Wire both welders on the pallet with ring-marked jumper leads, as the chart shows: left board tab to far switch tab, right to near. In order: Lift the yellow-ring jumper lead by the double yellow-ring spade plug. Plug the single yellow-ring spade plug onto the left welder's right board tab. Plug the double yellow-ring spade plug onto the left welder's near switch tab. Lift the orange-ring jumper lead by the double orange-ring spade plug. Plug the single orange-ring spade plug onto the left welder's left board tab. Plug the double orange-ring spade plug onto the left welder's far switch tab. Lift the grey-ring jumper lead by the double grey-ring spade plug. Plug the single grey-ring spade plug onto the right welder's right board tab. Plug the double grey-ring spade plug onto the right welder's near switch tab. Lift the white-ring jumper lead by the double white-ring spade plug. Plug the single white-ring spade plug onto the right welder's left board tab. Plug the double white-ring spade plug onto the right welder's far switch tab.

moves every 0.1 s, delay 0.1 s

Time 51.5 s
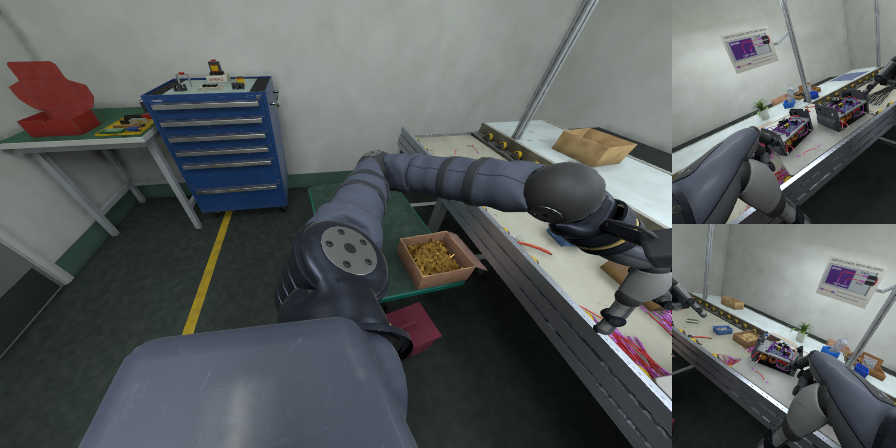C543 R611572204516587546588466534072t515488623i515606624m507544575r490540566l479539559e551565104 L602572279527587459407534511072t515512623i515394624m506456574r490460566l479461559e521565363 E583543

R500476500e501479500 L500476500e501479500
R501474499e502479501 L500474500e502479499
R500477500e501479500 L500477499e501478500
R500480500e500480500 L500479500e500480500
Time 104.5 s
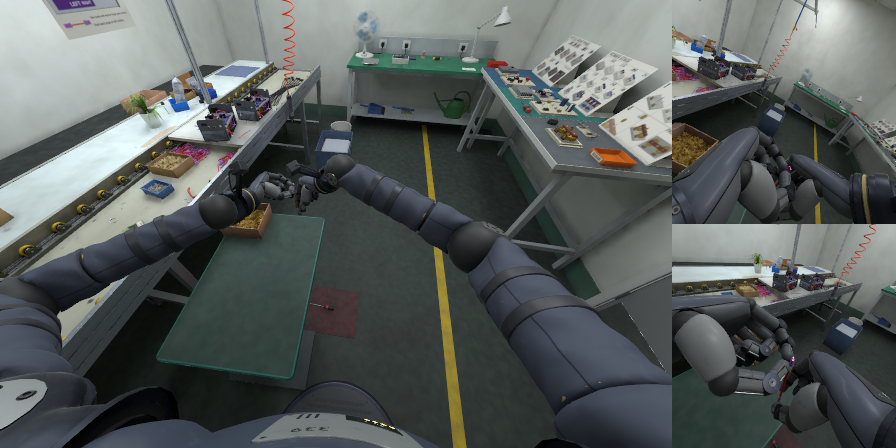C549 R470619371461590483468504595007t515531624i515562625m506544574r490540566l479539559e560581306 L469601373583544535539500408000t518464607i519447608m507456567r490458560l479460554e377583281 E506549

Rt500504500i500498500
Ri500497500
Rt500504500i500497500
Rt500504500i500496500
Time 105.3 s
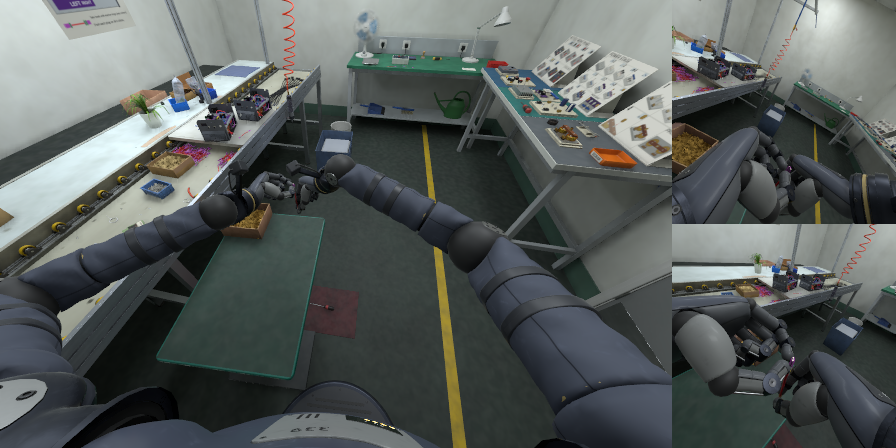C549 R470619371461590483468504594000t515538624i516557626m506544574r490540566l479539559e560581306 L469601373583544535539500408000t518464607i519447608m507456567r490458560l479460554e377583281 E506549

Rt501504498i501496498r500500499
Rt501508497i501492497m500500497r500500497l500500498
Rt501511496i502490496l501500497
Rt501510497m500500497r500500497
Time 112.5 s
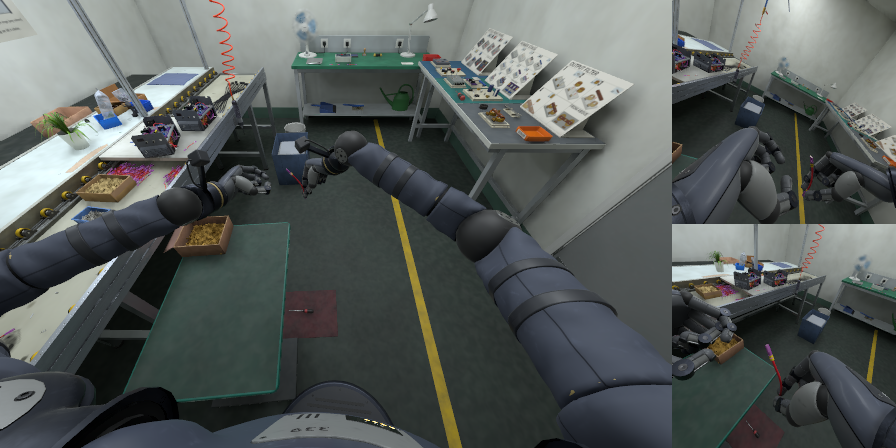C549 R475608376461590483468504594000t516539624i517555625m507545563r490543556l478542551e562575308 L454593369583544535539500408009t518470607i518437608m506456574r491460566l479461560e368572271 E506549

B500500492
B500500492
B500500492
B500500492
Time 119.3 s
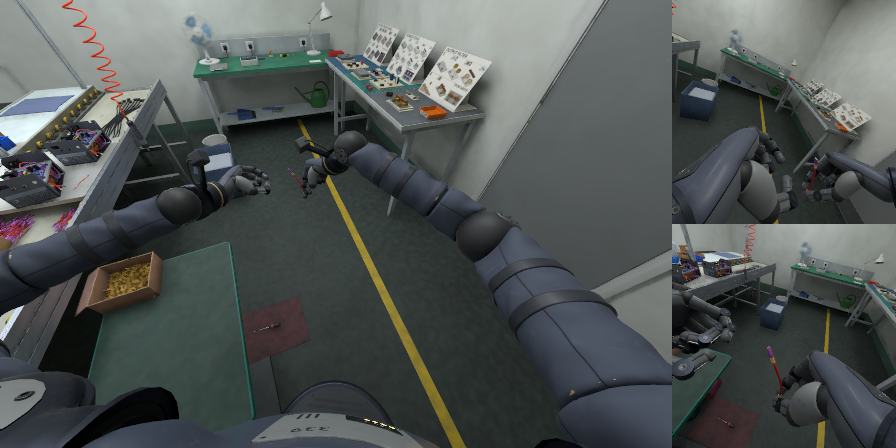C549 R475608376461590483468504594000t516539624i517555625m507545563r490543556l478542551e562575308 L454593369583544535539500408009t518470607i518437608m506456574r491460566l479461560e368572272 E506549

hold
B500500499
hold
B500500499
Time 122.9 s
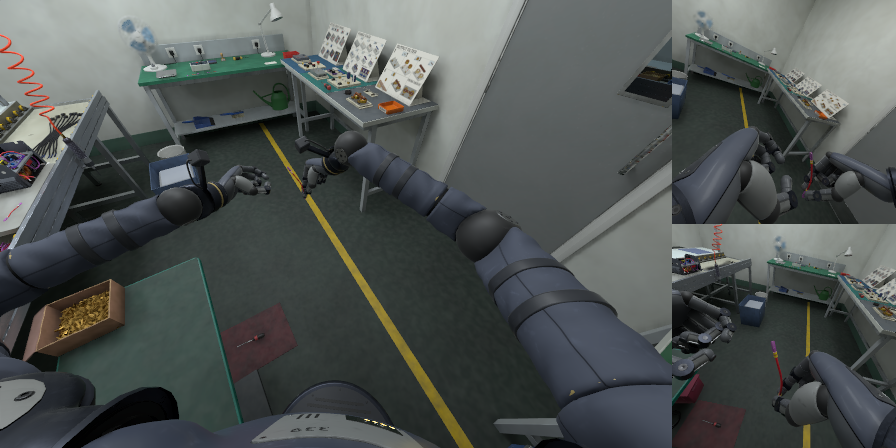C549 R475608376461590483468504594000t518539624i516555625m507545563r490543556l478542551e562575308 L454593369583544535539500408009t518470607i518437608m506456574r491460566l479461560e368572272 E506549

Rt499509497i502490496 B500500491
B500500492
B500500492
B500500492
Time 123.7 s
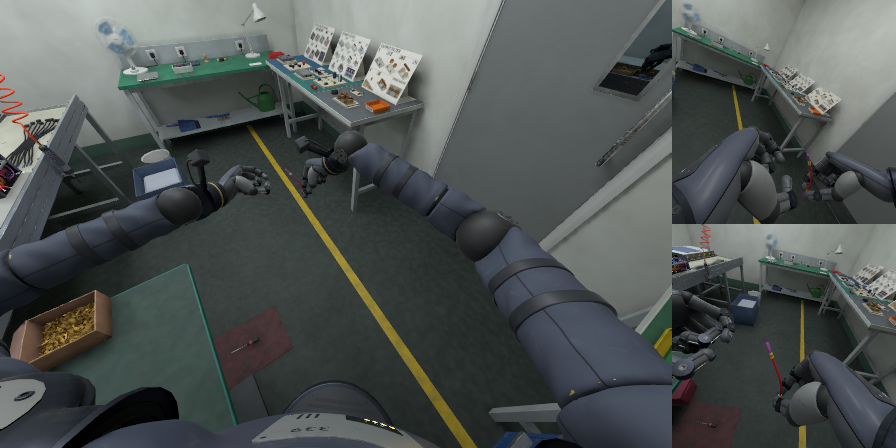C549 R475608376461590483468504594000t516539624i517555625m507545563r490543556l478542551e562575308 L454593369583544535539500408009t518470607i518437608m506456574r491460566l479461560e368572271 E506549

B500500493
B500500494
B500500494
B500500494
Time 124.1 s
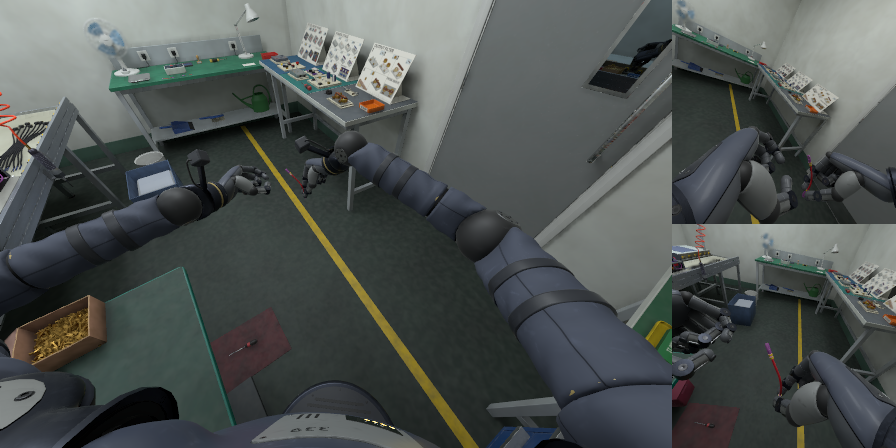C549 R475608376461590483468504594000t516539624i517555625m507545563r490543556l478542551e562575308 L454593369583544535539500408009t518470607i518437608m506456574r491460566l479461560e368572272 E506549

B500500495
B500500496
B500500496
B500500496
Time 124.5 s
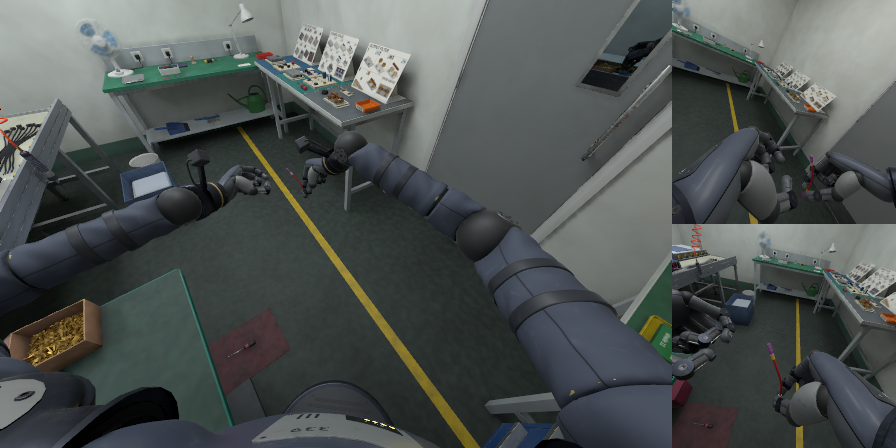C549 R475608376461590483468504594000t516539624i517555625m507545563r490543556l478542551e562575308 L454593369583544535539500408009t518470607i518437608m506456574r491460566l479461560e368572272 E506549

B500500497
B500500498
B500500498
hold
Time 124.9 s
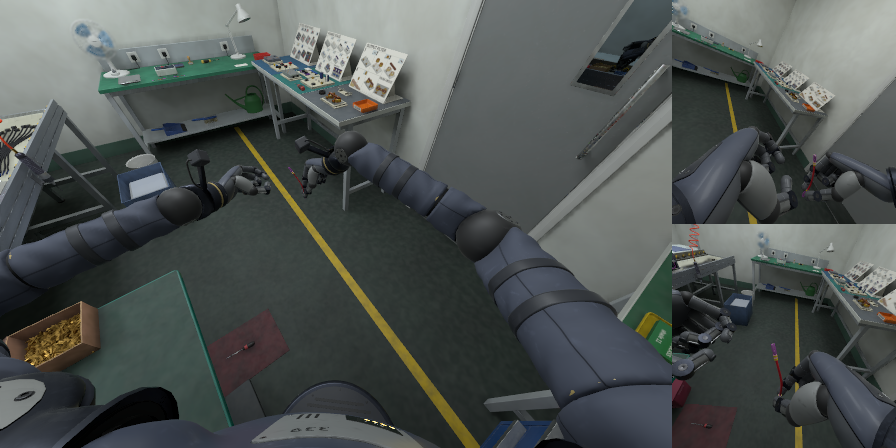C549 R475608376461590483468504594000t516539624i517555625m507545563r490543556l478542551e562575308 L454593369583544535539500408009t518470607i518437608m506456574r491460566l479461560e368572272 E506549

hold
B500500498
B500500495
B500500490
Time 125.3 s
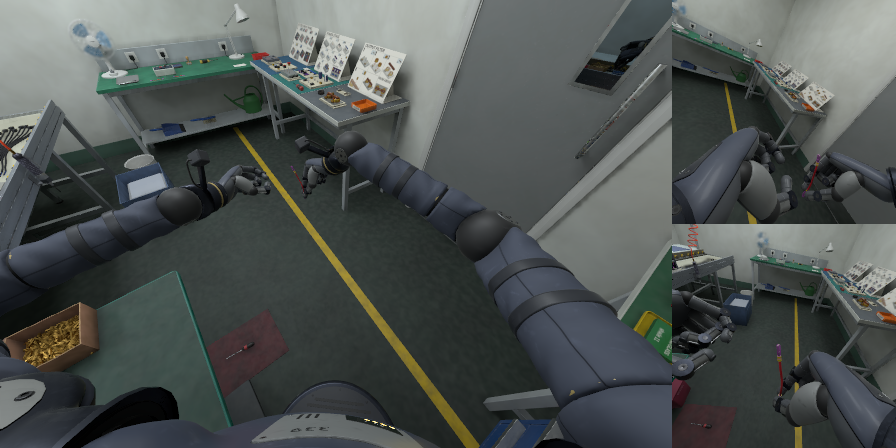C549 R475608376461590483468504594000t516539624i517555625m507545563r490543556l478542551e562575308 L454593369583544535539500408009t518470607i518437608m506456574r491460566l479461560e368572272 E506549

B500500487
B500500487
B500500490
hold
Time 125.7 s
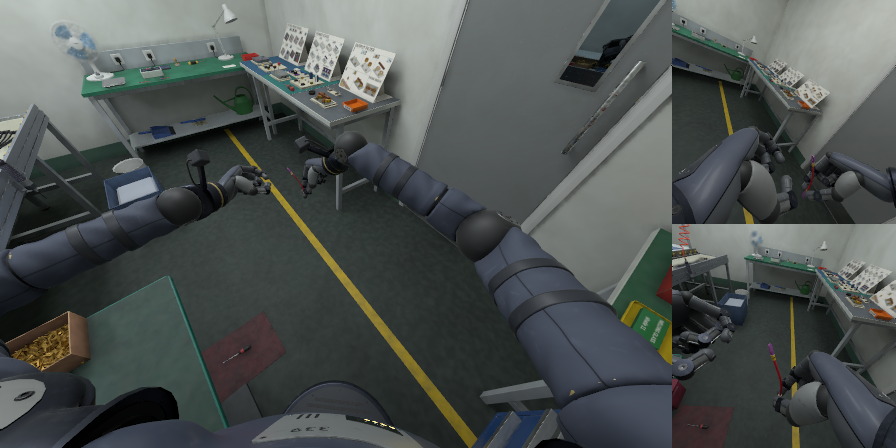C549 R475608376461590483468504594000t516539624i517555625m507545563r490543556l478542551e562575308 L454593369583544535539500408009t518470607i518437608m506456574r491460566l479461560e368572271 E506549

hold
B500500500
B500500499
B500500498
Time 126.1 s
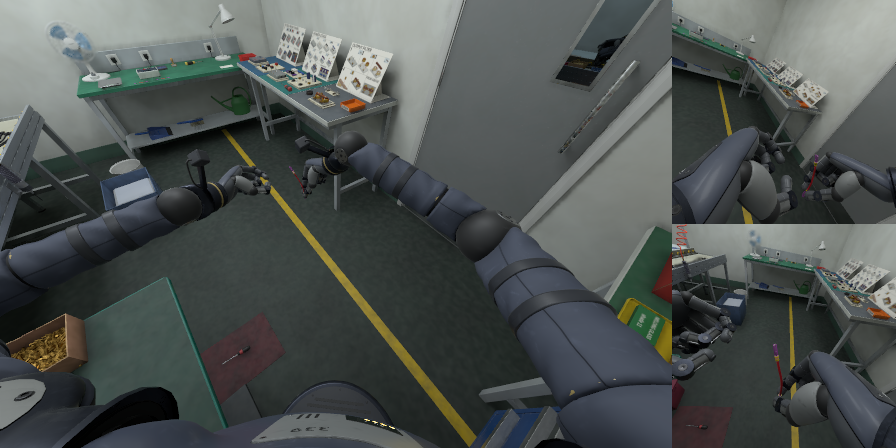C549 R475608376461590483468504594000t516539624i517555625m507545563r490543556l478542551e562576308 L455593369583544535539500408009t518470607i518437608m506456574r491460566l479461560e368572272 E506549

B500500498
B500500497
B500500496
B500500495
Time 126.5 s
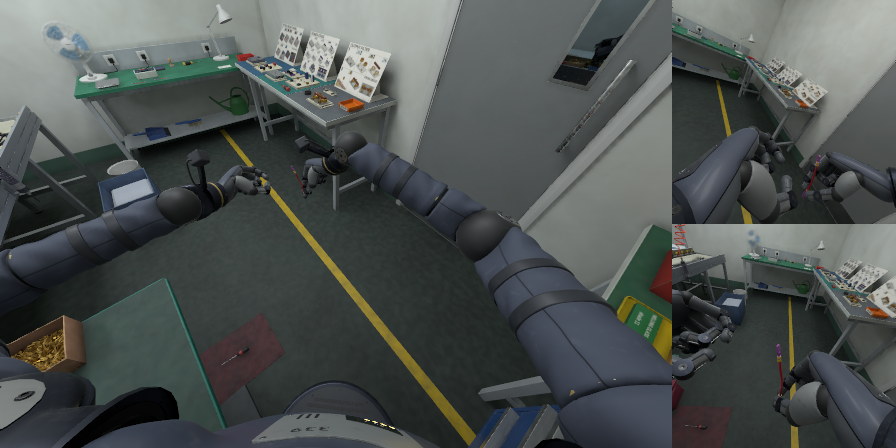C549 R475608376461590483468504594000t516539624i517555625m507545563r490543556l478542551e562575308 L454593369583544535539500408009t518470607i518437608m506456574r491460566l479461560e368572272 E506549

B500500495
B500500495
B500500494
B500500494
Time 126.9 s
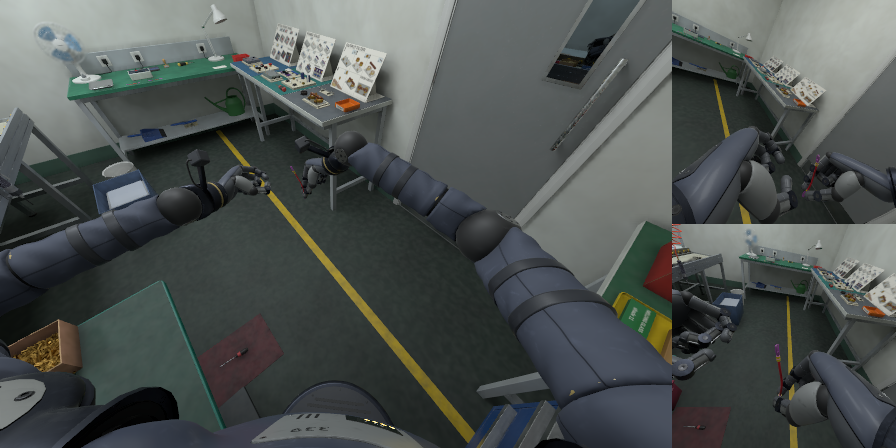C549 R475608376461590483468504594000t516539624i517555625m507545563r490543556l478542551e562575308 L454593369583544535539500408009t518470607i518437608m506456574r491460566l479461560e368572272 E506549

B500500493
B500500493
B500500493
B500500493
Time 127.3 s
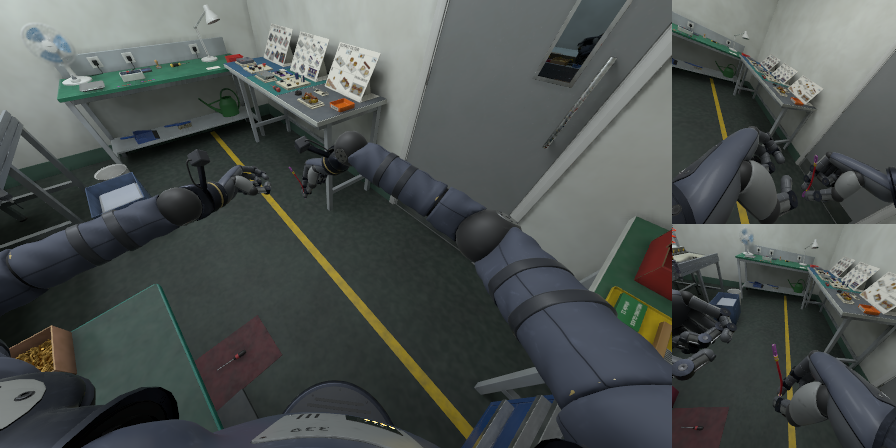C549 R475608376461590483468504594000t516539624i517555625m507545563r490543556l478542551e562575308 L454593369583544535539500408009t518470607i518437608m506456574r491460566l479461560e368572272 E506549

B500500492
B500500491
B500500491
B500500492
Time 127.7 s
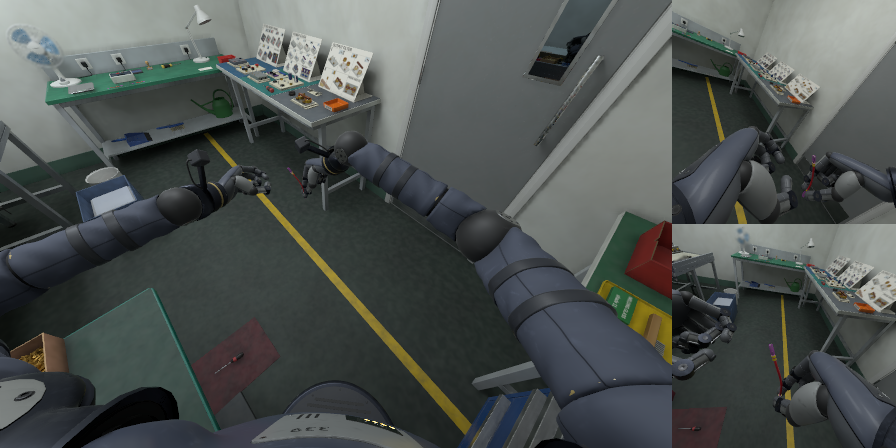C549 R475608376461590483468504594000t516539624i517555625m507545563r490543556l478542551e562575308 L454593369583544535539500408009t518470607i518437608m506456574r491460566l479461560e368572272 E506549

B500500492
B500500491
B500500491
B500500491
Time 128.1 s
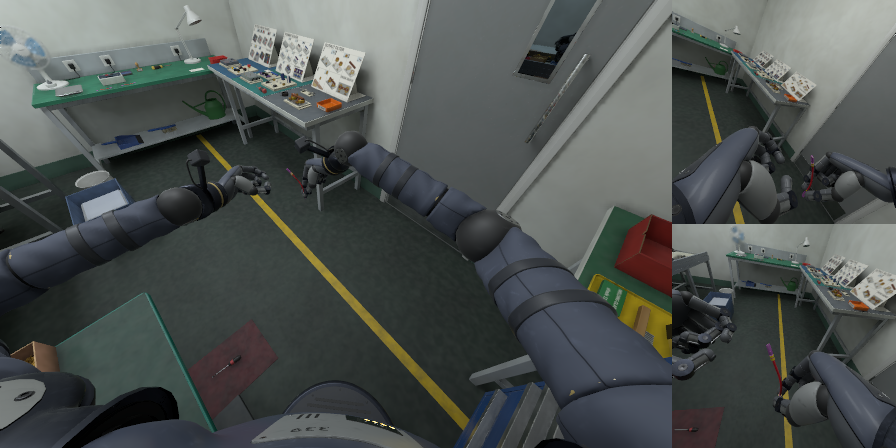C549 R475608376461590483468504594000t516539624i517555625m507545563r490543556l478542551e562575308 L454593369583544535539500408009t518470607i518437608m506456574r491460566l479461560e368572271 E506549

B500500491
B500500491
B500500491
B500500492
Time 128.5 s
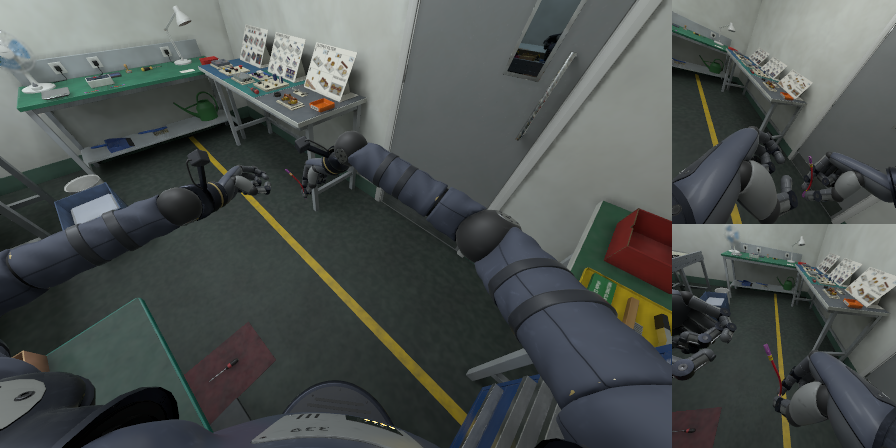C549 R475608376461590483468504594000t516539624i517555625m507545563r490543556l478542551e562575308 L454593369583544535539500408009t518470607i518437608m506456574r491460566l479461560e368572271 E506549

B500500492
B500500492
B500500492
B500500492
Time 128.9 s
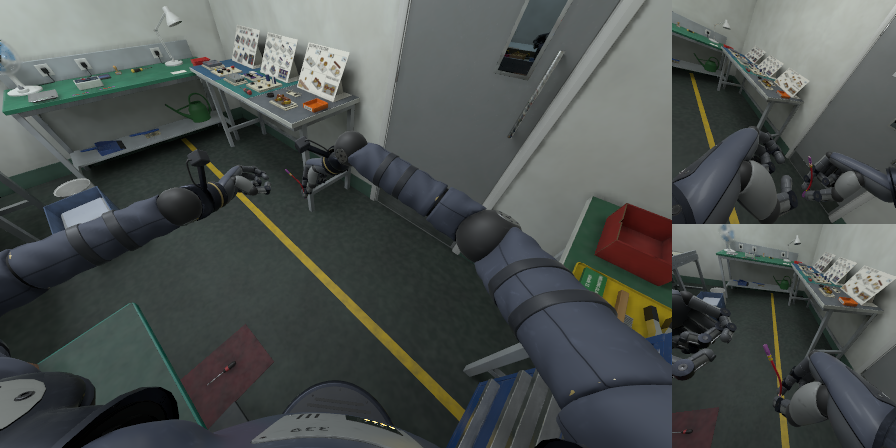C549 R475608376461590483468504594000t516539624i517555625m507545563r490543556l478542551e562575308 L454593369583544535539500408009t518470607i518437608m506456574r491460566l479461560e368572272 E506549

B500500493
Rt499509497 B500500493
B500500494
B500500494
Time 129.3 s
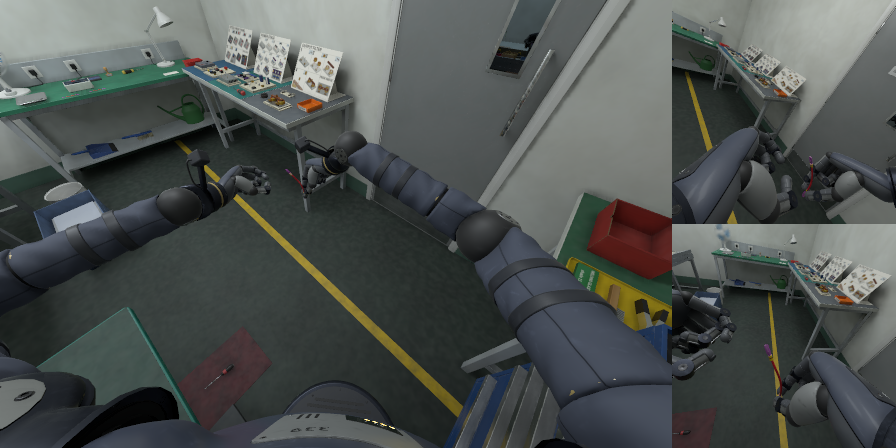C549 R475608376461590483468504594000t515539624i517555625m507545563r490543556l478542551e562575308 L454593369583544535539500408009t518470607i518437608m506456574r491460566l479461560e368572272 E506549

B500500495
Rt501510497 B500500495
B500500495
B500500496
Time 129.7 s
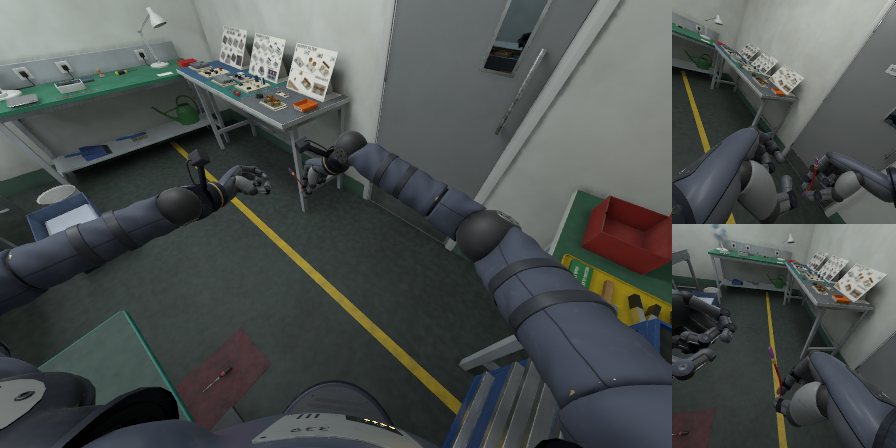C549 R475608376461590483468504594000t515539624i517555625m507545563r490543556l478542551e562575308 L454593369583544535539500408009t518470607i518437608m506456574r491460566l479461560e368572272 E506549

B500500497
B500500497
hold
B500500498
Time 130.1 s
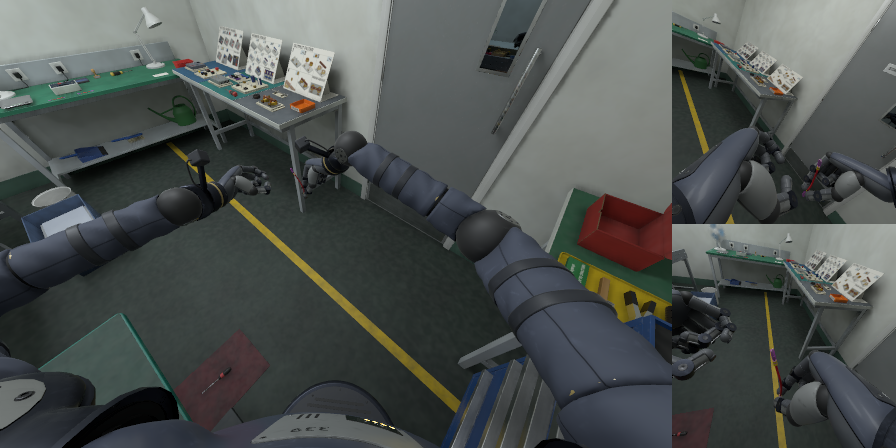C549 R475608376461590483468504594000t515539624i517555625m507545563r490543556l478542551e562575308 L454593369583544535539500408009t518470607i518437608m506456574r491460566l479461560e368572272 E506549

hold
hold
B500500498
B500500494
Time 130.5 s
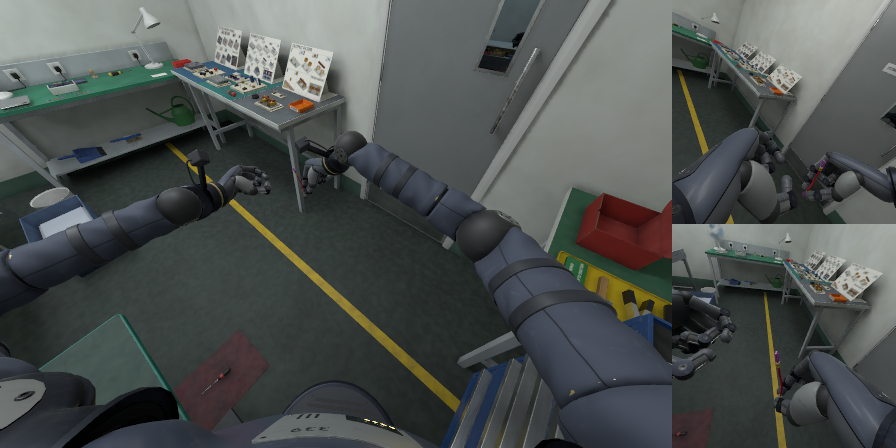C549 R475608376461590483468504594000t515539624i517555625m507545563r490543556l478542551e562575308 L454593369583544535539500408009t518470607i518437608m506456574r491460566l479461560e368572272 E506549

B500500489
B500500487
B500500487
B500500490
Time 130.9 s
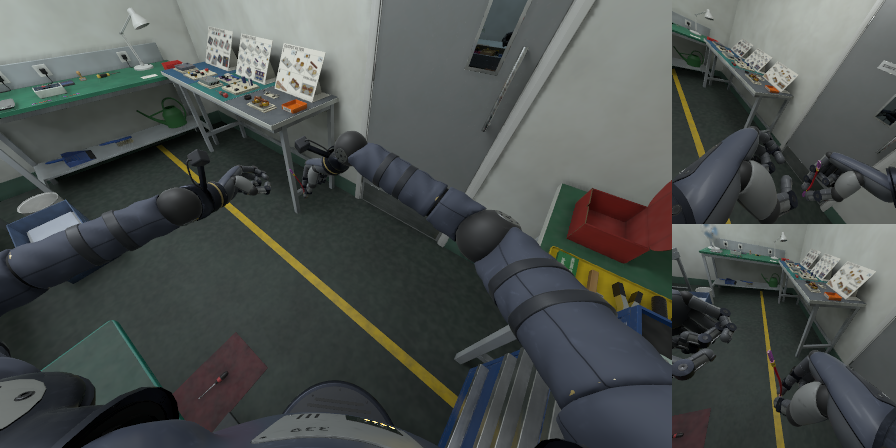C549 R475608376461590483468504594000t515539624i517555625m507545563r490543556l478542551e562575308 L454593369583544535539500408009t518470607i518437608m506456574r491460566l479461560e368572271 E506549

B500500494
hold
B500500498
B500500497
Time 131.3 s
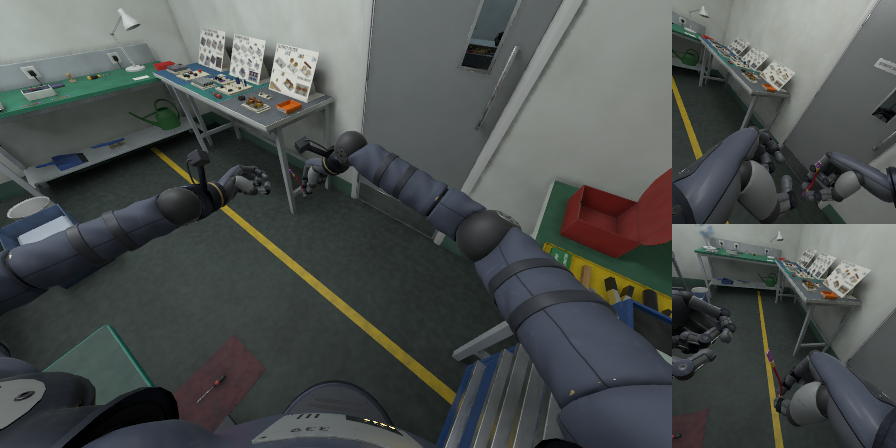C549 R475608376461590483468504594000t515539624i517555625m507545563r490543556l478542551e562575308 L454593369583544535539500408009t518470607i518437608m506456574r491460566l479461560e368572272 E506549

B500500495
B500500494
B500500493
B500500493
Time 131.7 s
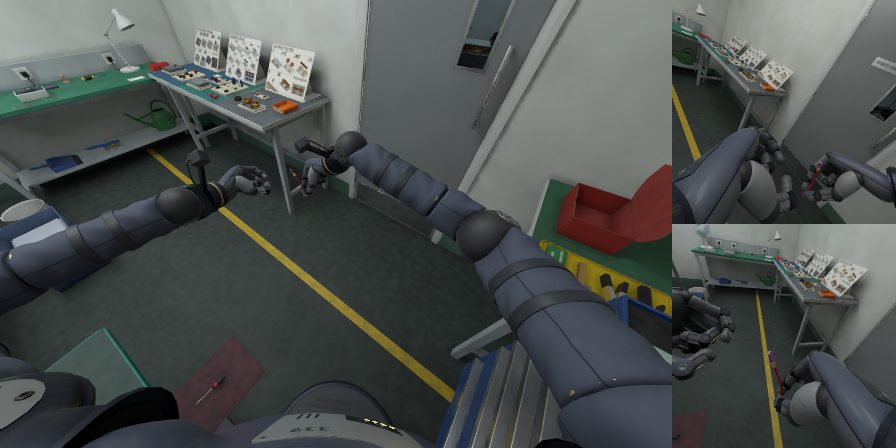C549 R475608376461590483468504594000t515539624i517555625m507545563r490543556l478542551e562575308 L454593369583544535539500408009t518470607i518437608m506456574r491460566l479461560e368572272 E506549

B500500492
B500500492
B500500492
B500500493
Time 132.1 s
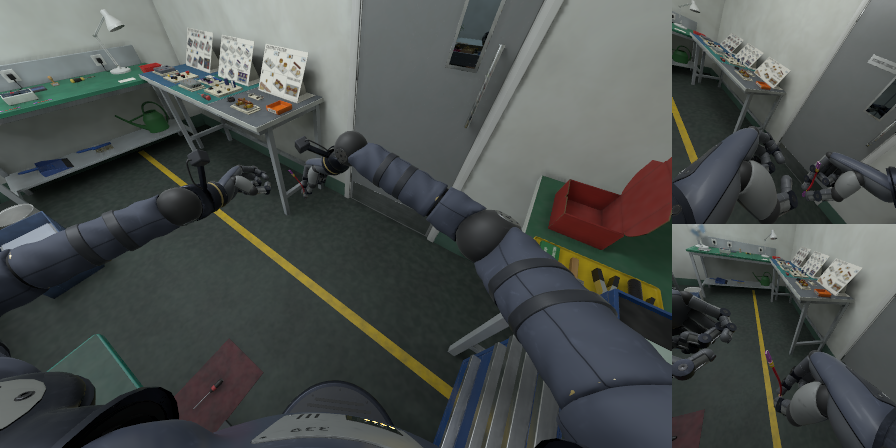C549 R475608376461590483468504594000t515539624i517555625m507545563r490543556l478542551e562575308 L454593369583544535539500408009t518470607i518437608m506456574r491460566l479461560e368572272 E506549

B500500495
B500500496
hold
hold
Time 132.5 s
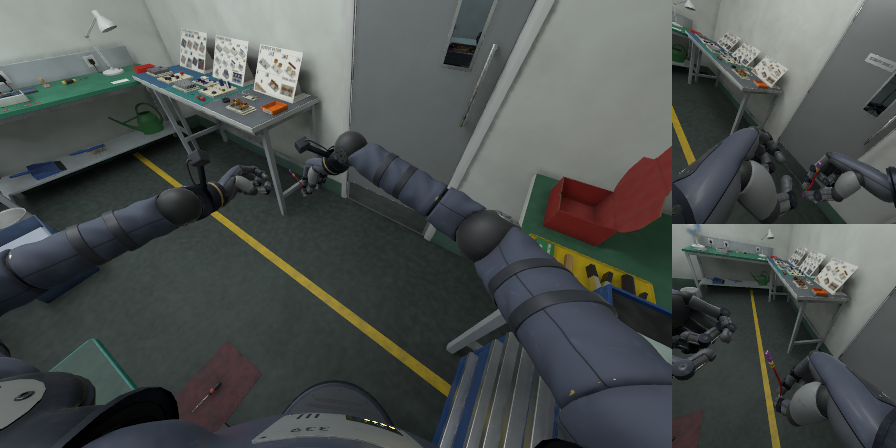C549 R475608376461590483468504594000t515539624i517555625m507545563r490543556l478542551e562575308 L454593369583544535539500408009t518470607i518437608m506456574r491460566l479461560e368572272 E506549

B505500502
B513500508
B523500515
B533501522
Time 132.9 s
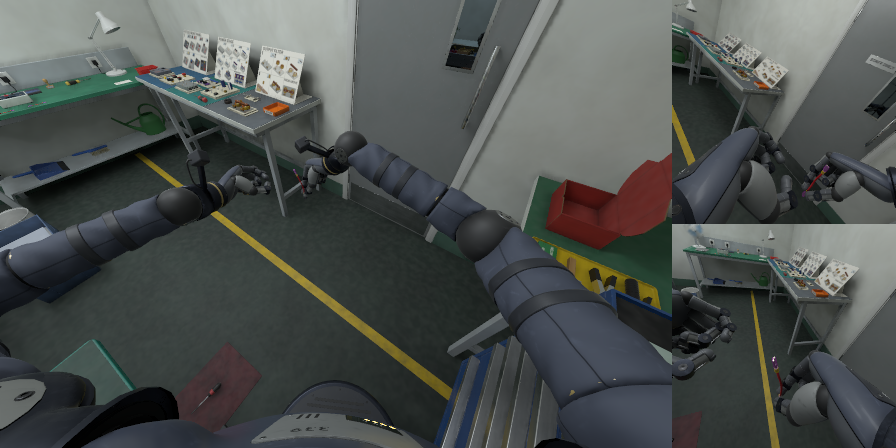C549 R475607376461591483468504595000t515539624i517555625m507545563r490543556l478542551e563576308 L454593369583544535539500408009t518470607i518437608m506456574r491460566l479461560e368572273 E506549

R499502503 L499502503 B542501527
B550501531
B556502535
B561502539
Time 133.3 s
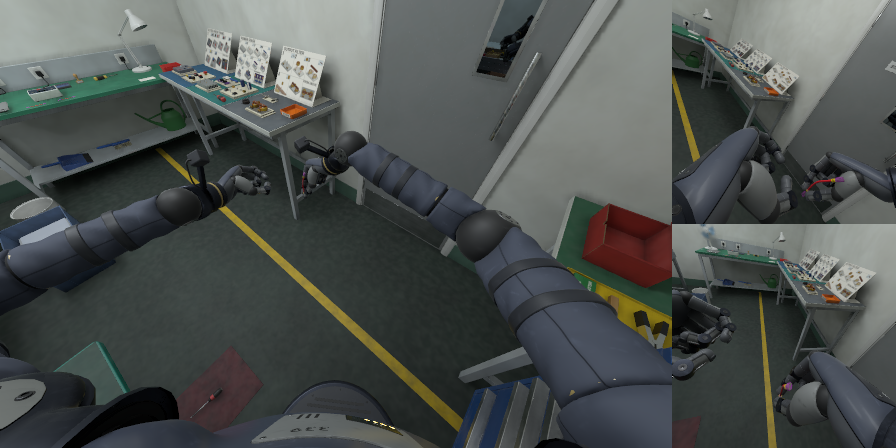C549 R475608376461590483468504595000t515539624i517555625m507545563r490543556l478542551e563576304 L454593369583544535539500408009t518470607i518437608m506456574r491460566l479461560e369572271 E506549

R499501501 B564502540
L499501501 B566503541
B566503542
B565503540
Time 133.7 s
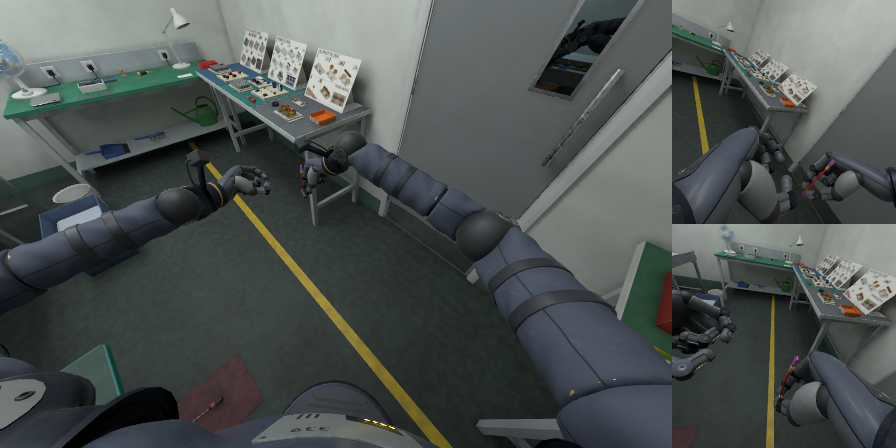C549 R475608376461590483468504594000t515539624i517555625m507545563r490543556l478542551e562575308 L454593369583544535539500408009t518470607i518437608m506456574r491460566l479461560e368572272 E506549

B562502538
B558502535
R500499499 B552502532
B545501528
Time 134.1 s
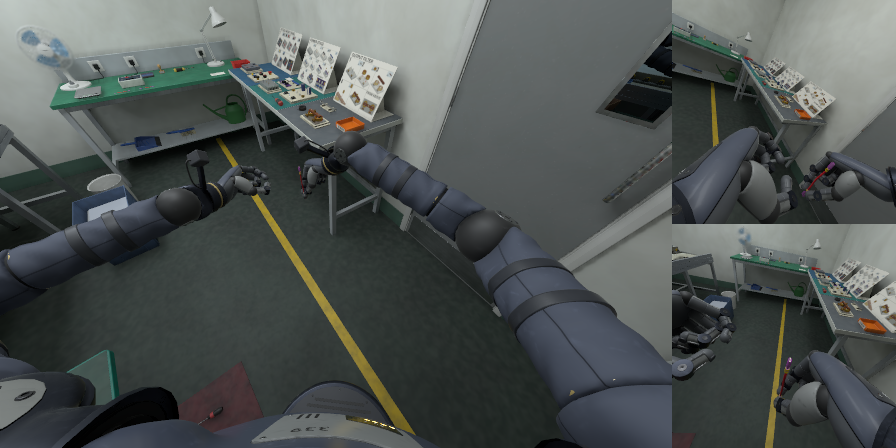C549 R475608375461590482468504594000t515539624i517555625m507545563r490543556l478542551e562575308 L454594369583544535539500408009t518470607i518437608m506456574r491460566l479461560e368572271 E506549

B537501522
B527501517
R502498498 L501498498 B517501511
B507500504
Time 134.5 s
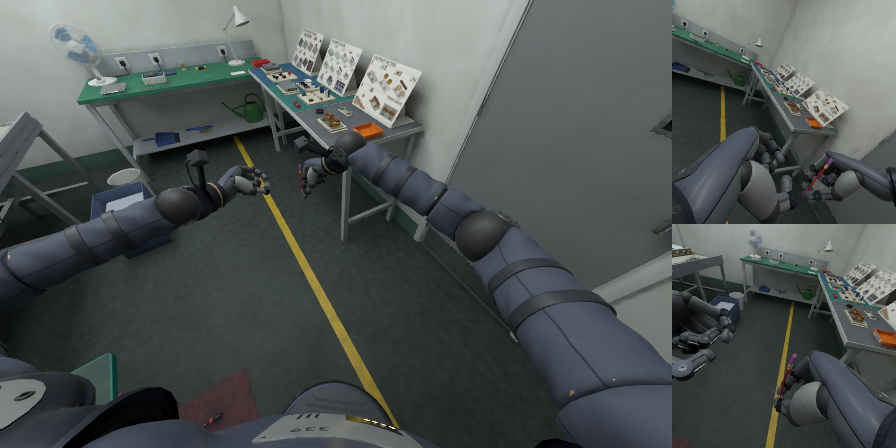C549 R475608375461590482467505594000t515539624i517555625m507545563r490543556l478542551e562575306 L454594368583544535539500408009t518470607i518437608m506456574r491460566l479461560e368572270 E506549

B502500501
B501500501
B502500502
B503500503
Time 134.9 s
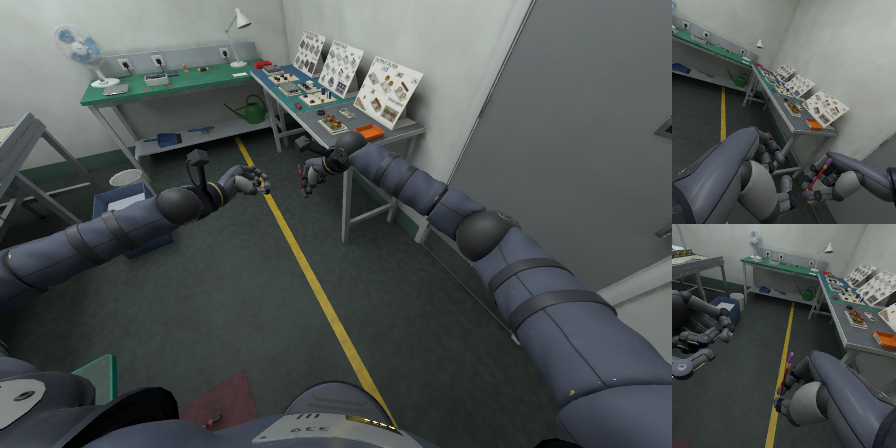C549 R475608376461590483468504594000t515539624i517555625m507545563r490543556l478542551e562575309 L454593369583544535539500408009t518470607i518437608m506456574r491460566l479461560e368572272 E506549

B504500504
B505500504
B506500504
B507500505
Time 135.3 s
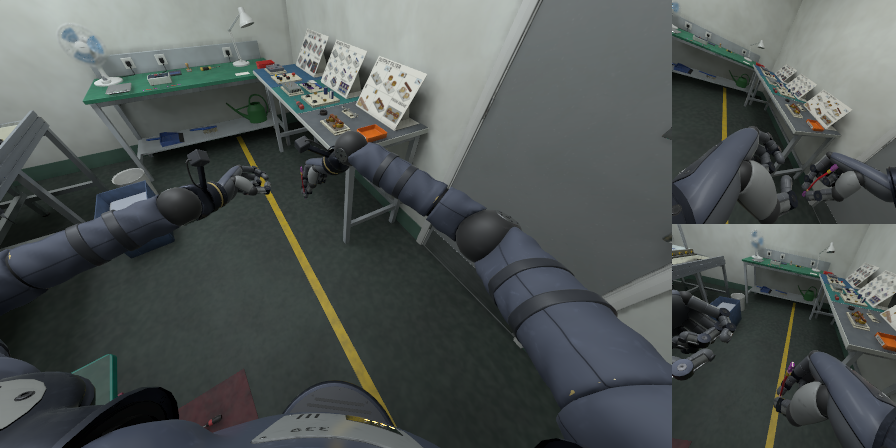C549 R475608376461590483468504594000t515539624i517555625m507545563r490543556l478542551e562575308 L454593369583544535539500408009t518470607i518437608m506456574r491460566l479461560e368572272 E506549

R500500500 B508500505
B509500505
B509500505
B509500506
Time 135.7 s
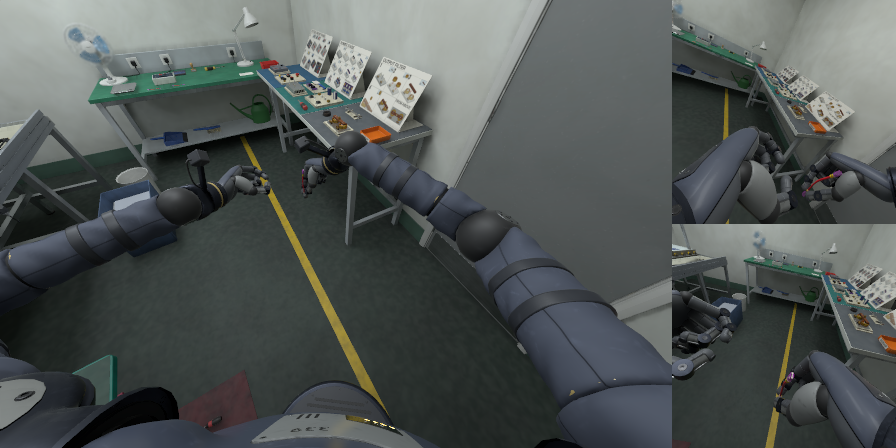C549 R475608376461590483468504594000t515539624i517555625m507545563r490543556l478542551e562575308 L454593369583544535539500408009t518470607i518437608m506456574r491460566l479461560e368572272 E506549

B510501506
B511501507
B511501506
B510500505
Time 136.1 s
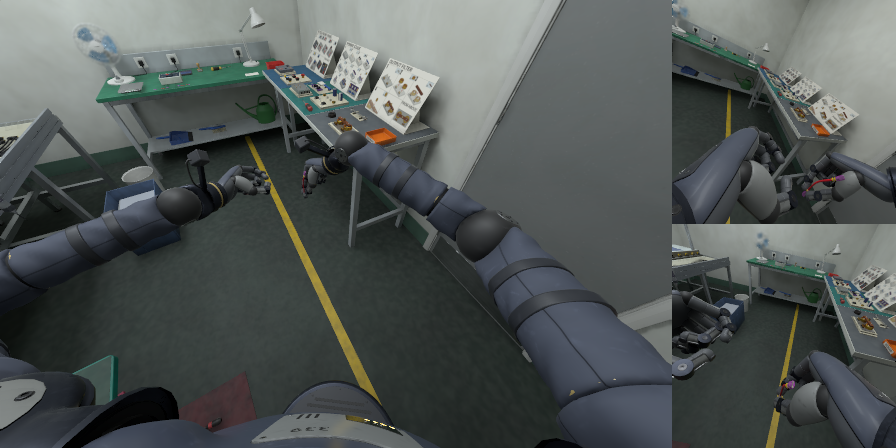C549 R475608376461590483468504594000t515539624i517555625m507545563r490543556l478542551e562575307 L454593369583544535539500408009t518470607i518437608m506456574r491460566l479461560e368572272 E506549

B510500506
L501499499 B510501507
B510501507
B510500505
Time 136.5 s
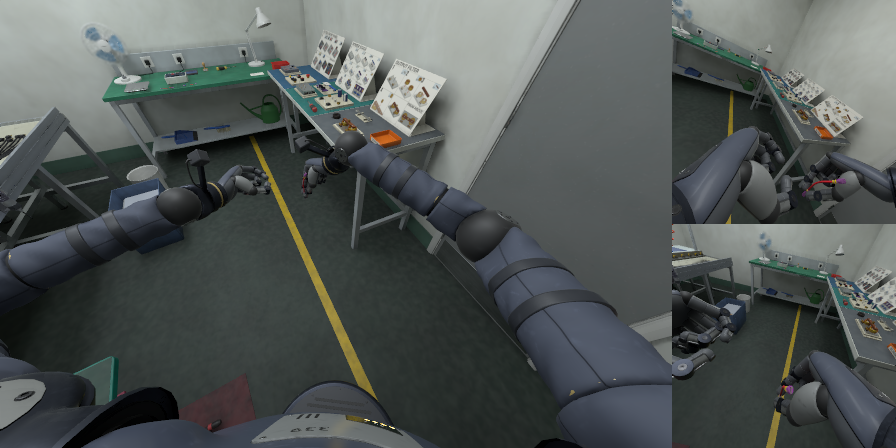C549 R475608376461590483468504594000t514539624i517555625m507545563r490543556l478542551e562575308 L454593369583544535539500408009t518470607i518437608m506456574r491460566l479461560e368572272 E506549

B510500505
B509500506
B509500506
B508500505
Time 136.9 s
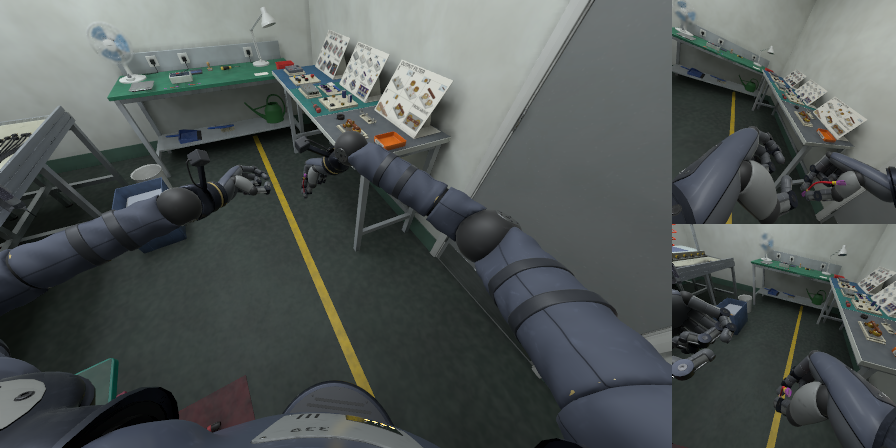C549 R475608376461590483468504594000t514539624i517555625m507545563r490543556l478542551e562575307 L454593369583544535539500408009t518470607i518437608m506456574r491460566l479461560e368572271 E506549

B507500505
B506500504
B506500504
B505500503
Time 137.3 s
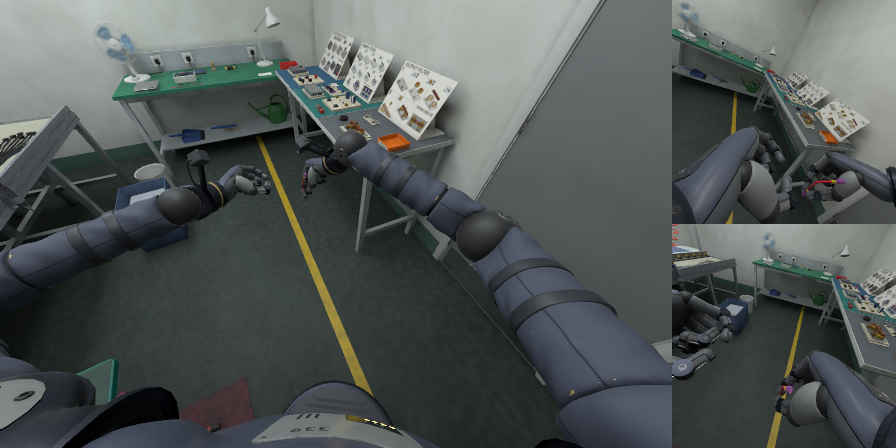C549 R475608376461590483468504594000t514539624i517555625m507545563r490543556l478542551e562575308 L454593369583544535539500408009t518470607i518437608m506456574r491460566l479461560e368572272 E506549

B503500502
B502500502
hold
B501500501
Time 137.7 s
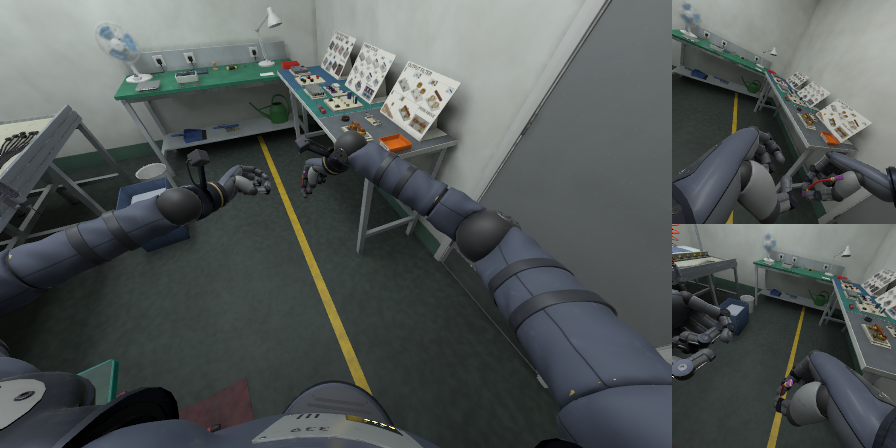C549 R475608376461590483468504594000t515539624i517555625m507545563r490543556l478542551e562575308 L454593369583544535539500408009t518470607i518437608m506456574r491460566l479461560e368572272 E506549

hold
hold
B501500501
hold
